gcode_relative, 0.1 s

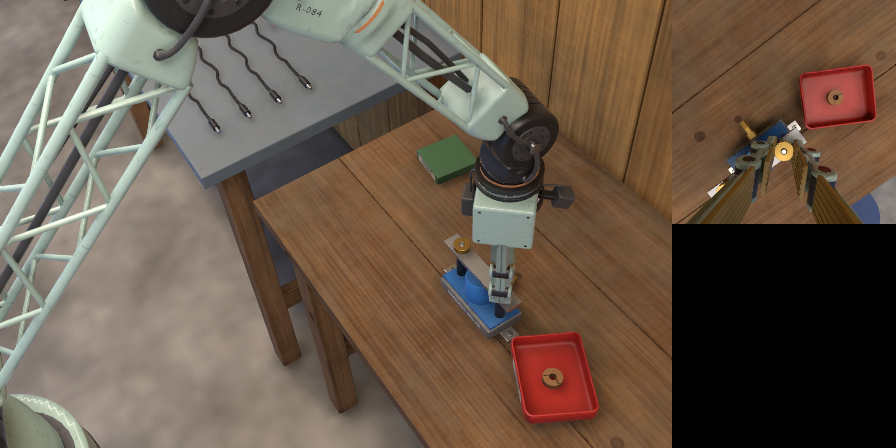R 791 -102 119, 0 0 -100, -70 -71 0, 24. Camera 313 -652 1140, 24 60 -76, 86 -50 -12

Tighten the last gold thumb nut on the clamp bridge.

G91 G1 X0.0 Y0.1 Z0.0 A0.0 B0.0 C-8.6 S13.8
